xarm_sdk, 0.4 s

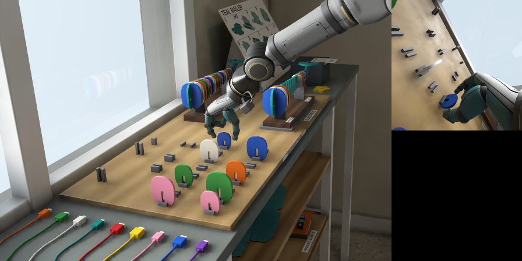R 612 -31 46, 0 -26 -97, 100 0 0, 25, tips 12 13 104, 13 66 105, 5 37 62. Base. Camera 167 987 457, 43 -84 -34, -90 -43 -6
arm.set_servo_cartesian([611.8, -31.2, 45.9, -179.8, 14.9, 89.8])
arm.set_gripper_position(266)
arm.move_thumb(12.4, 13.2, 104.2)
arm.move_index(12.6, 65.6, 105.2)
arm.move_middle(4.9, 36.5, 62.4)
base.move(0.0, 0.0, 0.0)

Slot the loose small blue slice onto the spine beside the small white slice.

arm.set_servo_cartesian([611.7, -31.5, 40.8, -179.9, 14.9, 89.8])
arm.set_gripper_position(215)
arm.move_thumb(12.4, 17.2, 104.2)
arm.move_index(12.6, 61.6, 105.2)
arm.move_middle(4.9, 36.5, 62.2)
base.move(-0.1, -0.1, 0.0)
